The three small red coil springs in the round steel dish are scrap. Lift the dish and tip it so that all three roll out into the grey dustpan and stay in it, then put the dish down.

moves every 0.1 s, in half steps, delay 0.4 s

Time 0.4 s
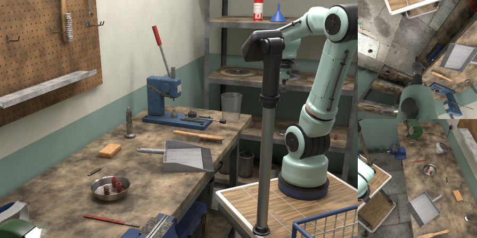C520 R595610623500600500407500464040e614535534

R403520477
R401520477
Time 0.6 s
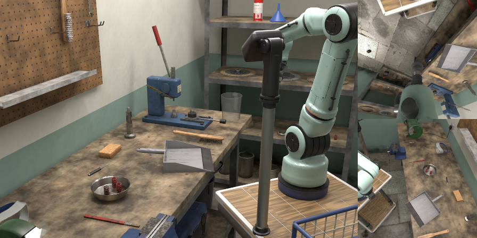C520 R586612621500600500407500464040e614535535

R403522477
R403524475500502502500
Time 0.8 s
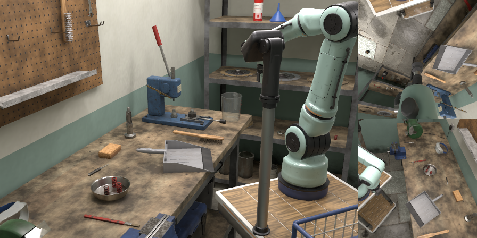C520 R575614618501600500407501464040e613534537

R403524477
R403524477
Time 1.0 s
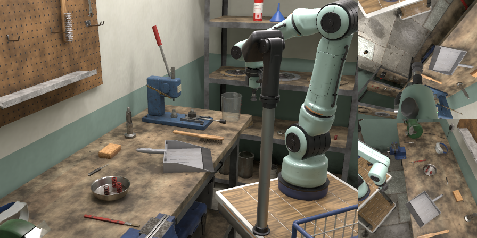C520 R564616616501600500407501464040e611533540

R405524477
R405526477
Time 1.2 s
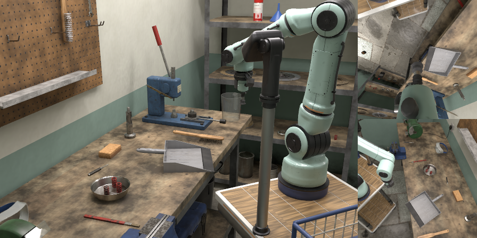C520 R553619613501600500406501465040e608532545

R405526477
R405528477502502500500
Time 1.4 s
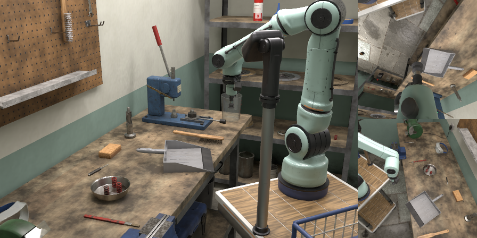C520 R542622611501600500406500465040e605532551

R405528477
R405528477500500502500
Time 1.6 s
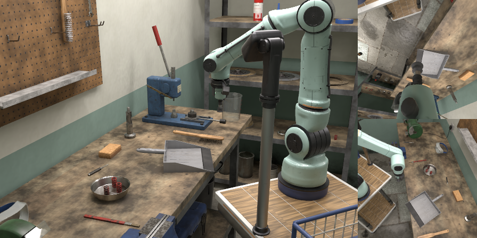C520 R532625608500600500406500465040e600531558

R405530477
R407532478
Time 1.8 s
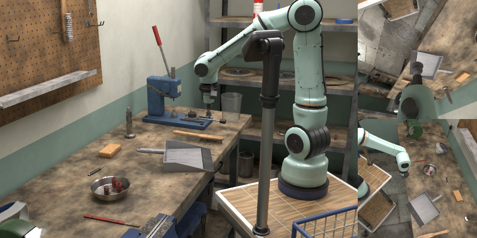C520 R521628606501600500406500466040e594531566

R408532478500502500500
R409532476
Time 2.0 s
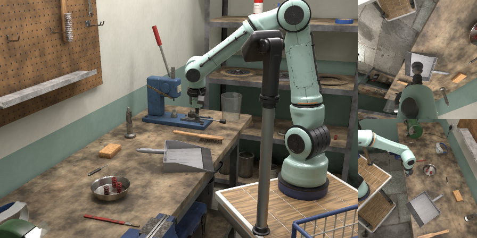C520 R510632603501600500406501466040e587533573

R407534476
R408536478
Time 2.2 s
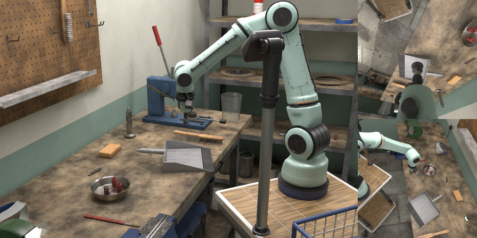C520 R499635601500600500406500466040e579536580

R410538479
R410538479502502502500
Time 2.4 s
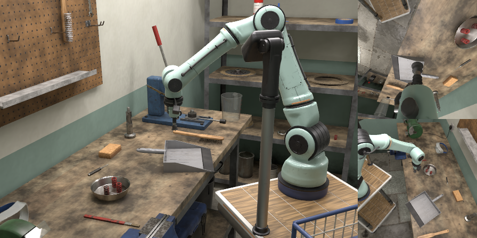C520 R489639599501600500406501467040e570539586

R410540479
R413544477500500502500e425564510
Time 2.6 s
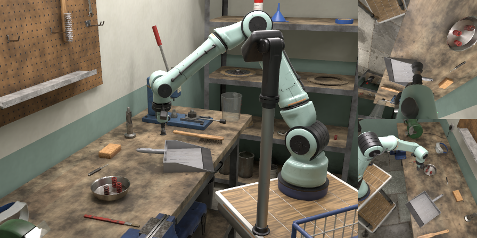C520 R478643596501600500406501467040e561544589

R412546479
R414548479
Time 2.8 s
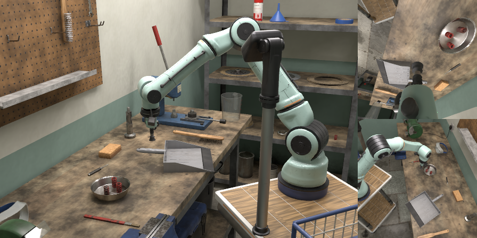C520 R468648594501600500406501467040e552550591

R418552480
R424556481500502502500
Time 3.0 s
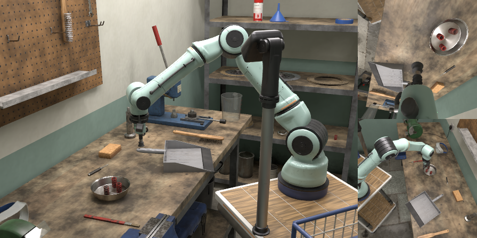C520 R457653591501600500405501468040e543556591

R430558482
R448552486
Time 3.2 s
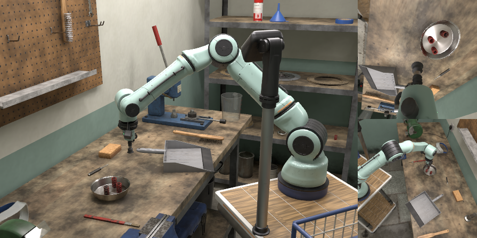C520 R447658589501600500405501468040e534564592

R469538492
R487518495
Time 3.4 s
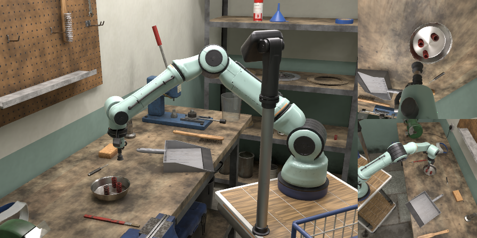C520 R438665587501600500405501468040e526573591

R496504497
hold
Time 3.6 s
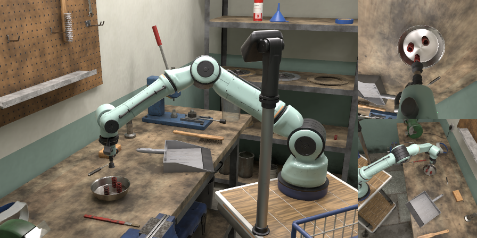C520 R430671585501600499405500469040e519582589

hold
hold
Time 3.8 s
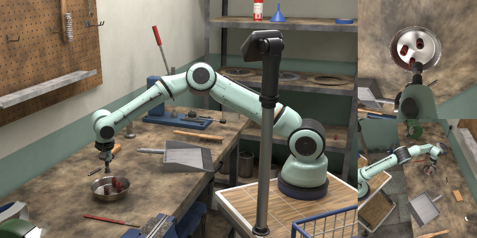C520 R428675585500600500405500469040e515587588

hold
hold
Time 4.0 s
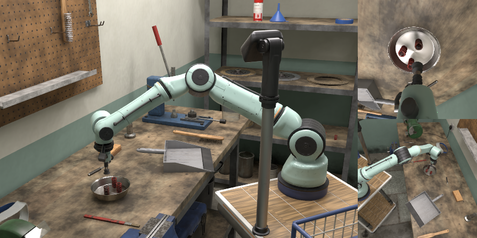C520 R427675584500600500405500468040e515589588

R504494499
hold
R504496499
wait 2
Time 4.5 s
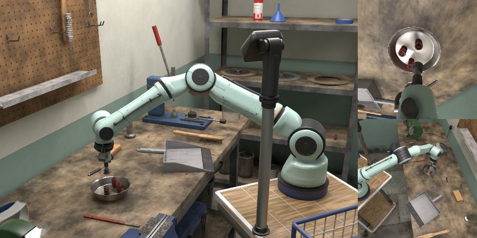C520 R427675584500600500405500469040e515588588

R501508504500496500500
R500520508500492500500
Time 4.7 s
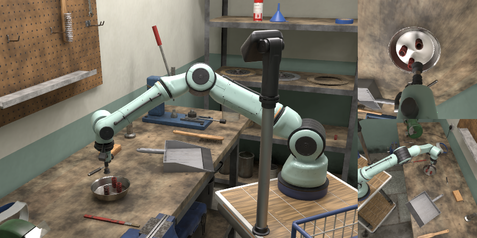C520 R428675584500600500405500469040e515588588

R498530510500490500500e493524515
R498536508502488500500
R501548504500490500500
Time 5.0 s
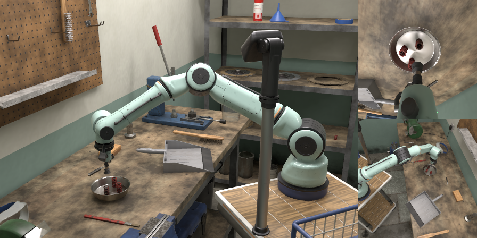C520 R428675585500600500405500468040e515588588

R502554498500494500460
R502552498
